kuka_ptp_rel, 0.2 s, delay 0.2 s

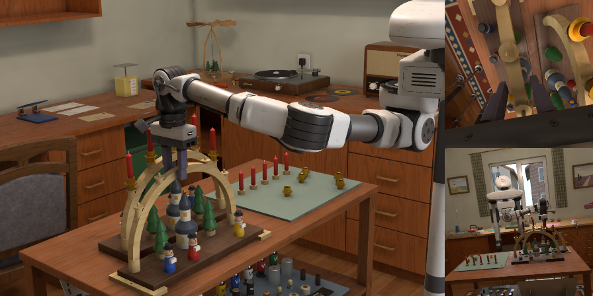R joints -77 100 81 87 80 99 88, 708 296 222, 0 -1 -100, 98 -18 0, 36. Torso joints 635. Base. Camera -143 1484 706, 50 -82 -28, -86 -51 -3

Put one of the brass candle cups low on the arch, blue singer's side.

PTP_REL {A1 0.42, A2 1.98, A3 -1.69, A4 -1.04, A5 -1.78, A6 1.92, A7 -0.10}
